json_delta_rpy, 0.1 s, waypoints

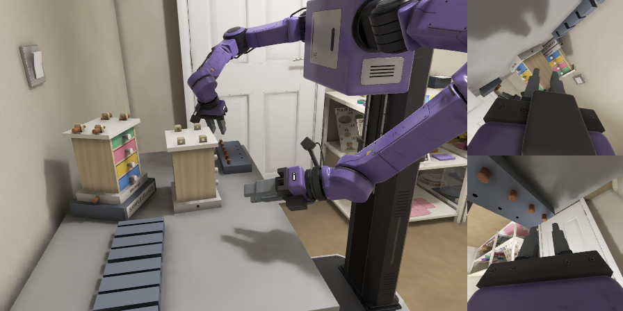R 422 -205 87, -24 -44 -87, 88 -48 0, 30. L 397 310 93, 85 -45 -29, 50 49 72, 24. Base. Camera 520 936 428, -12 -92 -36, -99 14 -3

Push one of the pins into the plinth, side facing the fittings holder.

{"right": {"position": {"x": 0.7, "y": 0.3, "z": 0.5}, "rotation": {"roll": 0.0, "pitch": -0.1, "yaw": 0.0}}, "left": {"position": {"x": 0.8, "y": 0.2, "z": 0.6}}}
